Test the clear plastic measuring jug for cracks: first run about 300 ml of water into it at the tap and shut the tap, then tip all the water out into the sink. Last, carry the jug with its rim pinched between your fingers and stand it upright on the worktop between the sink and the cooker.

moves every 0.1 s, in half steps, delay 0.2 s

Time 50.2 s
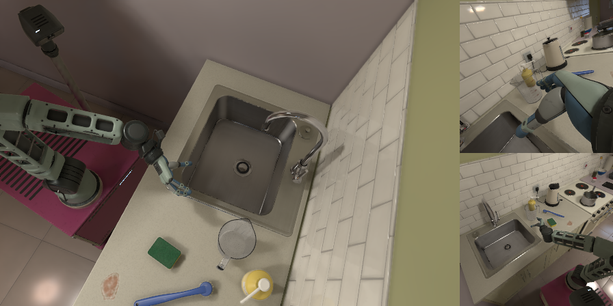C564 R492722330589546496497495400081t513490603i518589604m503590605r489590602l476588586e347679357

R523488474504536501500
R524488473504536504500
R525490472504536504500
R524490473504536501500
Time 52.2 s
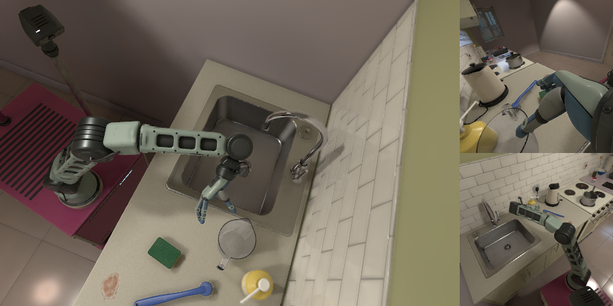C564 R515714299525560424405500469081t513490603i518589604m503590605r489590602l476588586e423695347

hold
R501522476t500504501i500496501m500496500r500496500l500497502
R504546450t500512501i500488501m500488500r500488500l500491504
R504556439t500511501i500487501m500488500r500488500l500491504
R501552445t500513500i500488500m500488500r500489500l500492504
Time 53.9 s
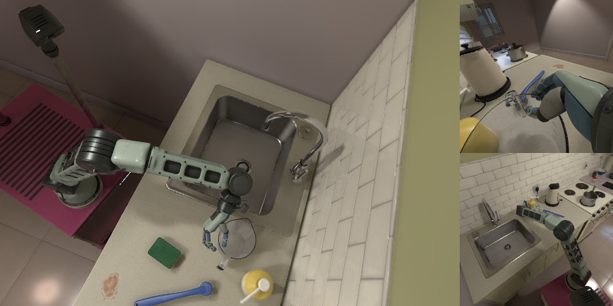C564 R517736280525560424405500469019t513525603i518554604m503559605r490560602l477561592e428698340

Rt499499502i500497501m500496501r500495500
Rt500503500i500496500m500495500r500495500l500495500
Rt500504500i500496500m500495500r500495500l500495500
Rt500505500i500495500m500495500r500495500l500494500
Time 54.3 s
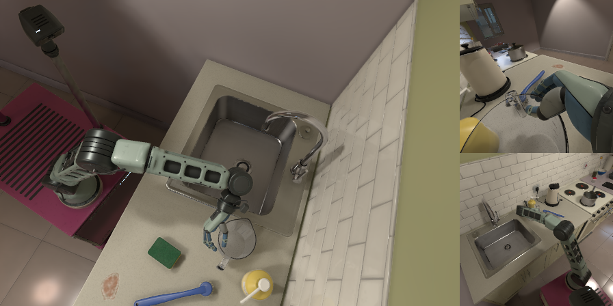C564 R517736280525560424405500469017t513525604i518553605m503555605r490555602l477557592e428698340

Rt500504500i500495500m500495500r500494500l500494500
Rt500504500i500495500m500495500r500494500l500494500
Rt500505500i500494500m500495500r500494500l500494500
Rt500505500m500495500r500495500l500495500
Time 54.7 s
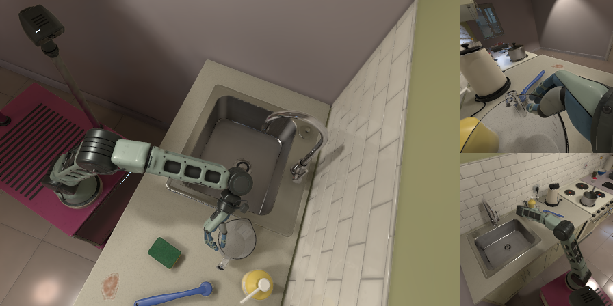C564 R518736280525560424405500469007t513529605i518547606m503549605r490549602l477550592e428698340

R499492501t500505498i500497499m500499499r500494500l500495500
R500468503t501517493i499492496m500497498
R500446508500496500500t503527486i499487493m500494496
R504452524500484500500t504530484i499486492m501493496r501494497
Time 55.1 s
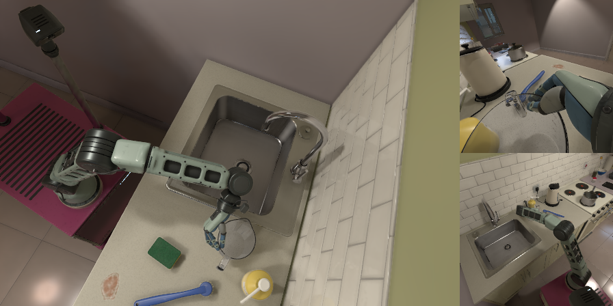C564 R518736280525560424405500469000t513531605i518544606m503545606r489543603l477544592e428698340

R512474542500474500500i498485493m501492496r502492496l500498500
R516488555500468500500
R519498558500464500500i499484492
R520500562499460499500i499483491r501495497
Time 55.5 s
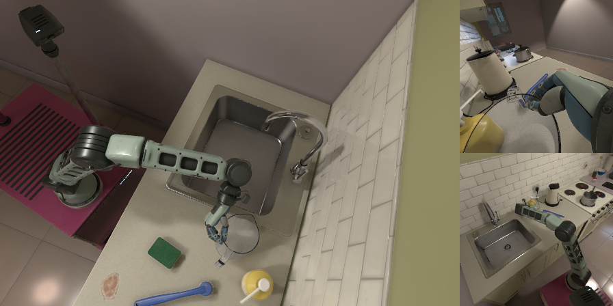C564 R520728285533560427409500459000t512534604i517543605m504544605r489541603l476542592e424696342

R520500562500460497500
R519502564501462499500
R519502561500462500500i498484493
R520500562500460500500
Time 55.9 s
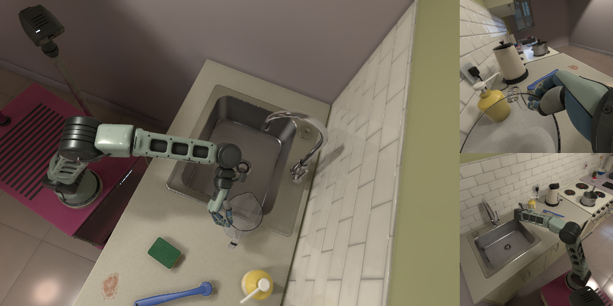C564 R525728298552560439424500435000t513533604i518543605m504544605r490541603l476540592e416691346

R520500562500460500500
R519500561500462500500
R520500559500462500500
R520500562501460499500
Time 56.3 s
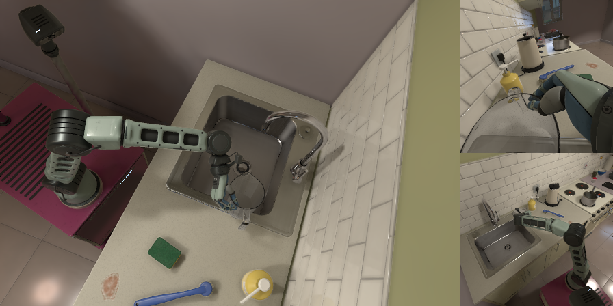C564 R529729310566560454443500418000t513534604i517543606m504544605r489541602l476540592e409687348

R520502559501462499500
R519500555500464500500
R517500551500466500500
R511498537500476500500
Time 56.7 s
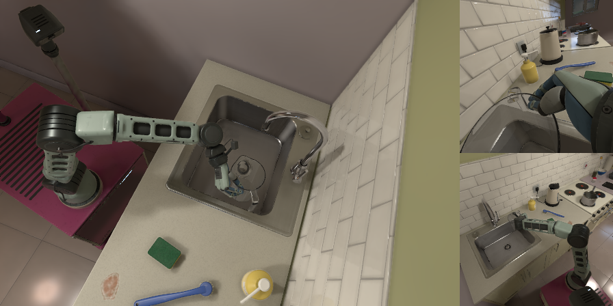C564 R535730324576560475469500405000t512534604i516543606m504544605r489541602l476540592e403685350

R506496523501486499500
Rt505528485i500483491
R497498503500498500500
hold
